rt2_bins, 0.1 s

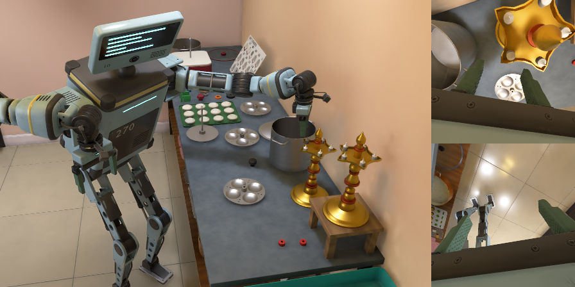R 373 -375 382, 0 0 -100, 0 -100 0, 110. L 653 416 304, 10 5 -99, 36 -93 -2, 61. Base. Camera 1300 -945 1169, -53 65 -54, 78 63 0

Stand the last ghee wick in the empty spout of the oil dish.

0 128 128 128 128 128 128 0 112 135 130 129 128 128 21 128 128 128
